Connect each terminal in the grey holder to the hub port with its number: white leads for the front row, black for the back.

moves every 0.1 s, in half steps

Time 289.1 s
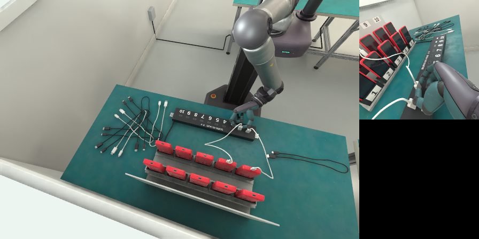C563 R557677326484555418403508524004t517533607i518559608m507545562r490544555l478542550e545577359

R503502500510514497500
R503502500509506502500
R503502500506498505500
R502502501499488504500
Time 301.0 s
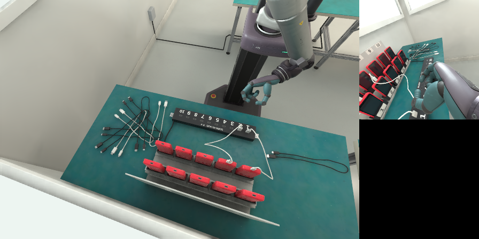C563 R563642338469557424407500538010t518530606i517565608m506544575r490540566l479539560e553547371

hold
R500480503
hold
hold
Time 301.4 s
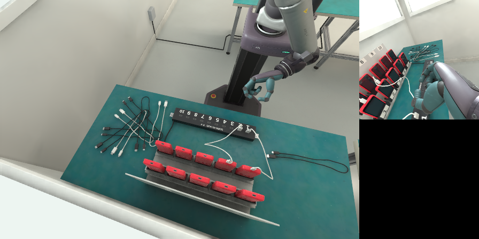C563 R563638339469557424407500538010t518530606i517565608m506544575r490540566l479539560e554541376

hold
R499498504
R498498503498502499500
R495500504497504498500
R490504503494508495500e499498502
R483506503489514492500e500498503
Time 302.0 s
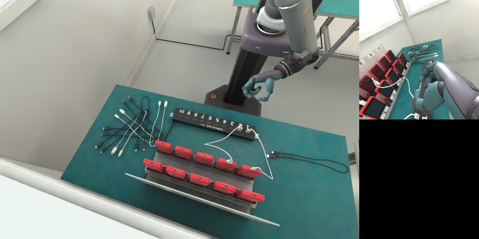C563 R562638339468556424408502540010t518530606i517565608m506544575r490540566l479539560e553541376

R475510504484520488500e500496503
R469512505479526485500e499496504
R461514509476534482500e496494505
R455516511471540479500e497496508
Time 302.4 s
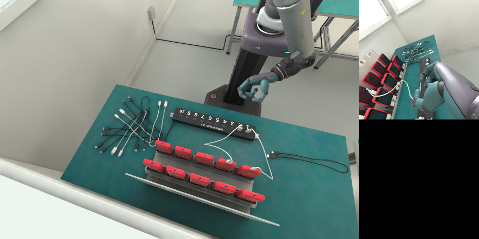C563 R557639339462551423415514551010t518530606i517565608m506544575r490540566l479539560e553541377

R448518514465546477500e497494508
R441520516459552475500e496494509
R434522519453560476500e496492509
R429524522449566475500e497492510
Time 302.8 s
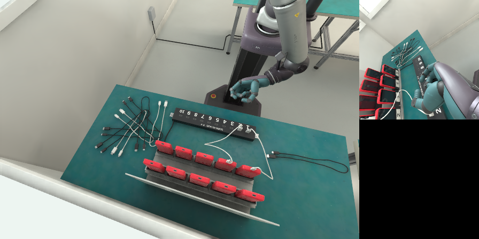C563 R548642342446540426435536567010t518530606i517565608m506544575r490540566l479539560e553540378

R423524528443572476500e499492512
R419524532438578477500e498490513
R416524537432584477500e497490515
R415526542427590478500e497490515
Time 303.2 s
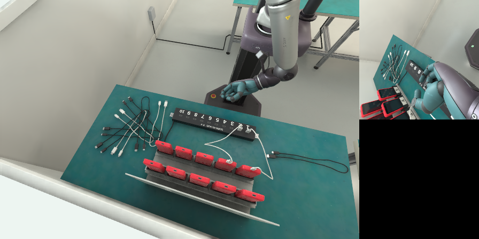C563 R535646347423526442469565570010t518530606i517565608m506544575r490540566l479539560e553539379

R414526546421594482500e497490515
R414526549418598487500e497490515
R413526550414602489500e497490515
R415526552412606492500e495490516
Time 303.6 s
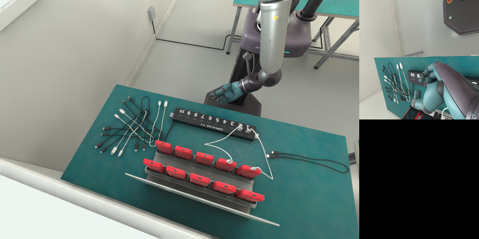C563 R521649355403515478505591542010t518530606i517565608m506544575r490540566l479539560e552537381

R417526548406610496500e495490516
R420524545406612500500e497490518
R422522542404614502500e498490516
R421520536402614505500e497490518
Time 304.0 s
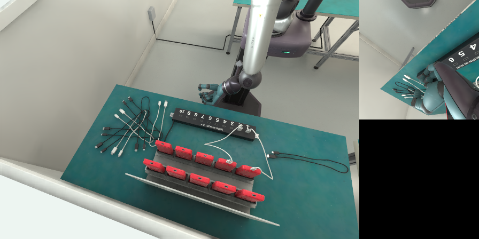C563 R509653364406517529514598487010t518530606i517565608m506544575r490540566l479539560e552536384

R420516531402612508500e497490518
R419512525403612510500e498490516
R419506520402610512500e498490516
R417500516403608513500e498490516
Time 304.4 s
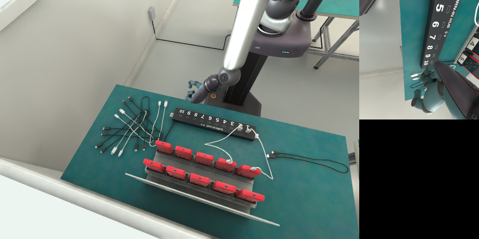C563 R498656369433537564486579440010t518530606i517565608m506544575r490540566l479539560e551535386

R416496513405604514500e498490516
R416490510408600514500e498492516
R416484510411596514500e498492516
R417478511413592513500e498492516
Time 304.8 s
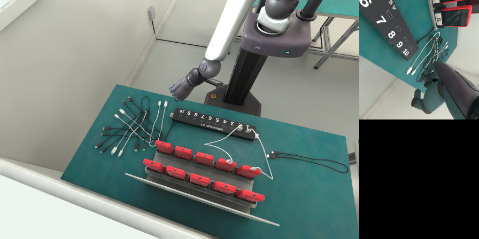C563 R486656371465566567445543429010t518530606i517565608m506544575r490540566l479539560e551533389

R421474514419588512500e498492516
R424470516422582512500e498492516
R426468520427578511500e497494515
R429466522433572510500
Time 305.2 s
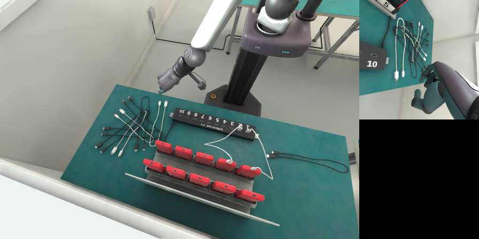C563 R475653372486588545415513448010t518530606i517565608m506544575r490540566l479539560e550532391

R436466523438564509500
R442468525444558509500
R448468524448552506500
R455470524454546506500
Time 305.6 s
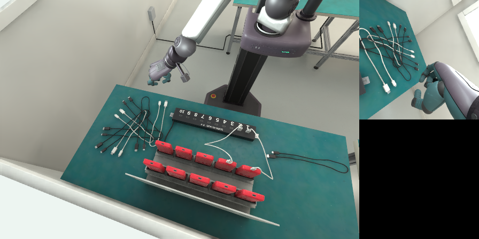C563 R466649374492597521403498475010t518530606i517565608m506544575r490540566l479539560e550531393

R462472522461538506500
R469476519468532506500
R475478517474526505500
R482484511480518503500
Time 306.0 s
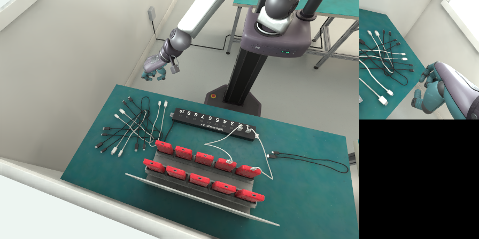C563 R461646376492600505401492493010t518530606i517565608m506544575r490540566l479539560e550531394

R488488509486512502500
hold
hold
hold
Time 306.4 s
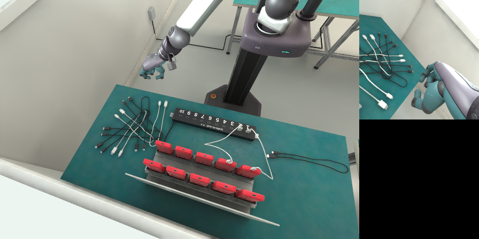C563 R460645377491600501400491497010t518530606i517565608m506544575r490540566l479539560e550531394

hold
hold
hold
hold
R504498501
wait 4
R502528501e497522463
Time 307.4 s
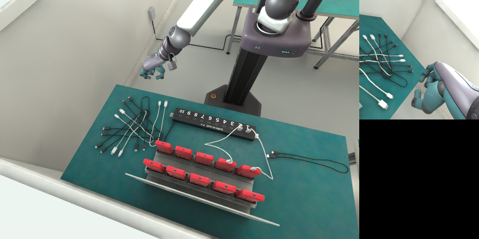C563 R460645377491600501400491497010t518530606i517565608m506544575r490540566l479539560e551530394

R502560501e506554405
R503586502501500498500e520596351
R503604500e528636324
R501618498e527666329
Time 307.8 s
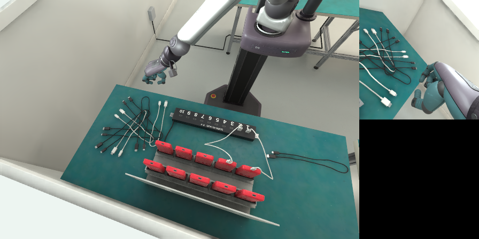C563 R461656377493600501400493498010t518530606i517565608m506544575r490540566l479539560e552541377

R498616499e519666360
R497602500e512646399
R499572502e508602439
R500542503e505560466
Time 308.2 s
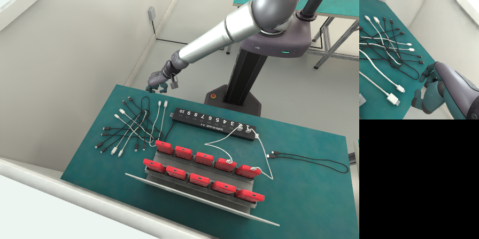C563 R460672377492600502400492497010t518530606i517565608m506544575r490540566l479539560e554563359

Re503528485
R502506501499500502500e502512494
R502502501e501504498
Re501502498
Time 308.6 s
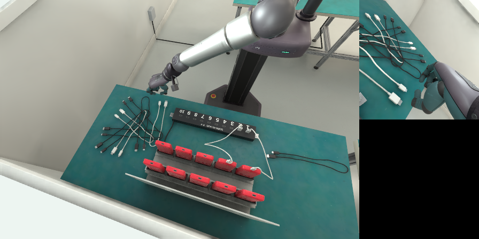C563 R460674377492600501400492497010t518530606i517565608m506544575r490540566l479539560e554567357

hold
hold
R501518486500502500500
R501538471502504501500
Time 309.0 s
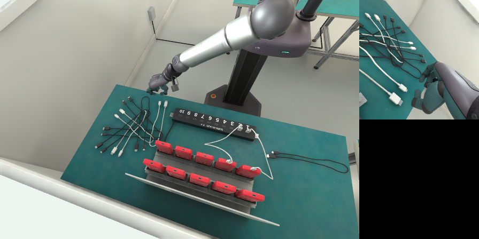C563 R460676376491600501400491498010t518530606i517565608m506544575r490540566l479539560e554567357

R503558462502506501500
R502564464
R502560477500504500500
R502550487
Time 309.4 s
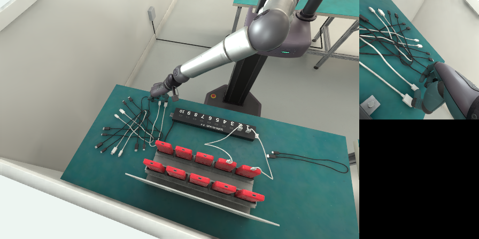C563 R460685371491600502400491500010t518530606i517565608m506544575r490540566l479539560e554575354

R501532496
hold
hold
Rt500503501i500495500
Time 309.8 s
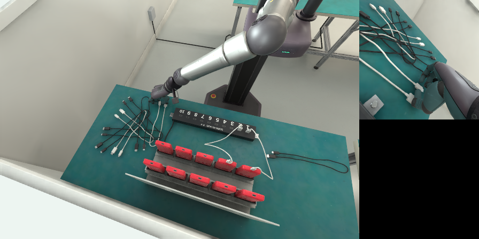C563 R461687370492600502400492500009t517530605i518565608m506544575r490540566l479539560e554578354

hold
Ri500495500
Rt501503500i501495500
Ri501495500
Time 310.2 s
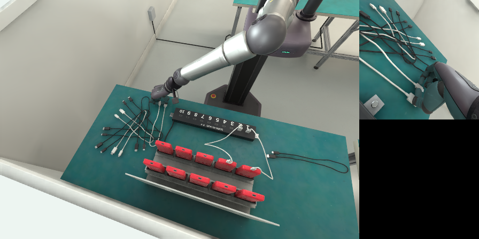C563 R461687370492600502400492500003t517533606i518558608m506544575r490540566l479539560e554578354

Rt501503500i501495500
Rt500499501i500499500
Rt500501499i500497498m500500498r500500499l500500499
R499504502t500502499i500496497m500500497r500500497l500500497
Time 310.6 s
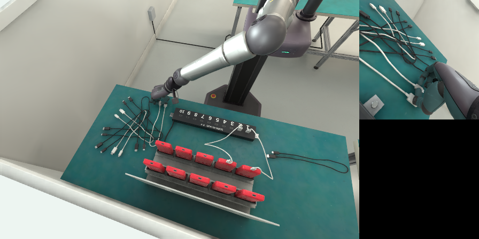C563 R460688370492600502400492500002t517533606i518557608m507544574r490540565l479539559e554578354

R486502502m500500497l501500497
R472502501t501504499i501495497m500500497r500500497
R459502502m500500497r500500497l501501498
R454500501t501503499i501496498r500500498l500500498
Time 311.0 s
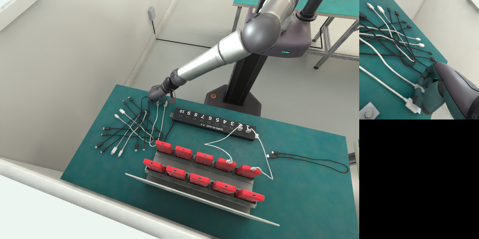C563 R457688370492600502400492500002t518534606i518557608m507544570r490540562l479540556e550577356

R466500502t500501499i500499499m500500501r500500501l500499500
R479498502t500499499i500501500m500500502l500499501
Rt499497499i499504500
Rt499494501i499505500
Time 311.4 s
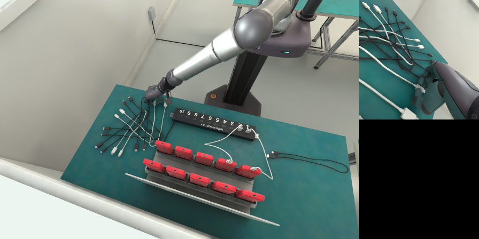C563 R453688370492600502400492500005t517532606i518559608m507544571r491540563l479539556e546577359

Rt500498501i499506500m500500501r500500501l500500501
Rm500500502r500500502l500500502
hold
R502500501m500500502r500500502
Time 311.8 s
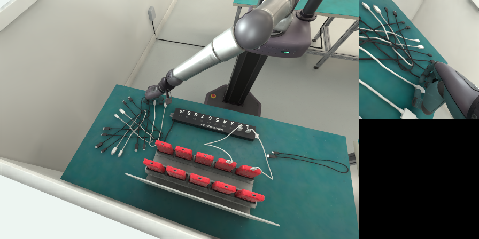C563 R453688370491600502400491500008t518530607i518564608m507544573r491540565l479539558e546577359

R500506503l500500501
R502512504
R502512504
Rl500501501
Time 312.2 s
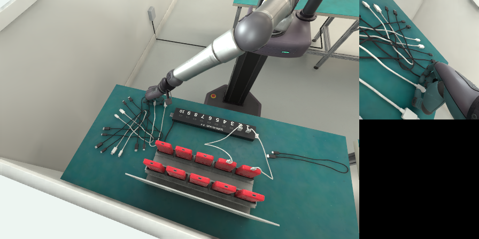C563 R453689371491600502400491500008t518531606i517564608m507544574r491540566l479539559e546578358

hold
R500506503t500499501
Rt500504501i501494500
hold
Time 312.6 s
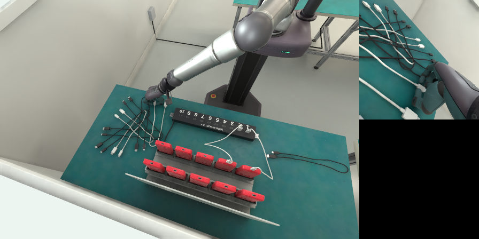C563 R453689370491600502400491500006t517532606i518561608m507544574r491540566l478539560e546578358

Ri501494500
Ri500494500
Ri500494500
Rt501500500i500498499
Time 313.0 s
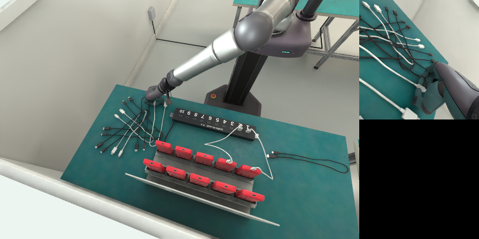C563 R453689370491600502400491500002t517533606i518557609m507544574r491540566l478539560e546578358

Rt501502498i501497497m500500497r499500497l501500497
hold
Rt500504499i501495498m500500497r500500497
Rt500503500m500500497r500500497l500500498
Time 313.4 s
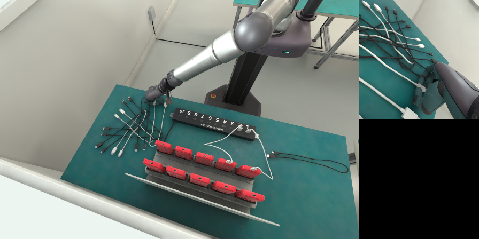C563 R453689371491600502400491500001t518534605i519557608m507544571r490540562l479539557e546578358

hold
R500504503m500500497r500500497l500500498
Rm500500497l501501498
hold
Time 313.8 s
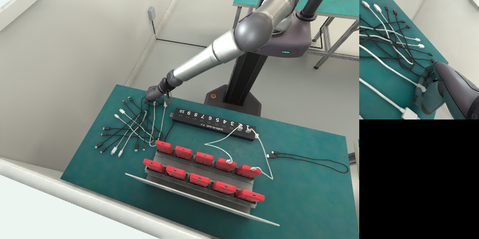C563 R453689371491600502400491500001t518534605i519557608m507544566r490540559l479540554e546578358

Rm500500497r500501498l500501498
R500498503
R500488503
R500478503m500501500r500502499
R500470503
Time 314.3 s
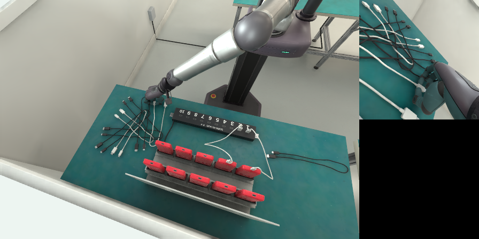C563 R453688371491600502400491500001t518534606i519557608m507544564r490541558l478541553e546577359

R500464503
R502458501
R502464501
R502474501
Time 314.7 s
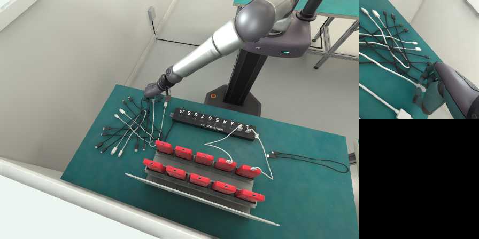C563 R453683371491600502400491500002t518534606i519557608m507545565r490542557l478541553e546571361

hold
hold
R502496501
hold
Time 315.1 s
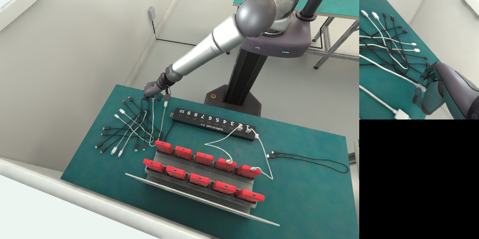C563 R453681371491600502400491500002t518534606i519557608m507545565r490542557l478541553e545569362

hold
R513466512490502500500t499506497i501493496e517480497
R525434521478504499500t500509495i502490494e525450506
R537410517466508500500i502489494m500500499l500501499e535426513
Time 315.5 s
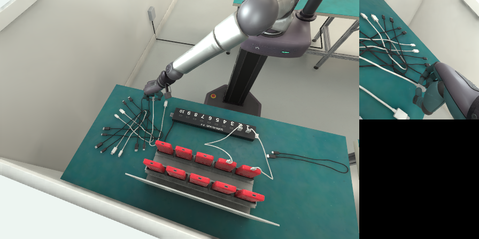C563 R454678372491600499400492501001t517535605i518557608m507545565r490542557l478541553e547567362

R547406507457510498500t501509496r499501499e535418520
R555412489451512499500i502489494m500500498e540422520
R560418472448512499500l500500499e544428518
R565422459448512499500e551436512
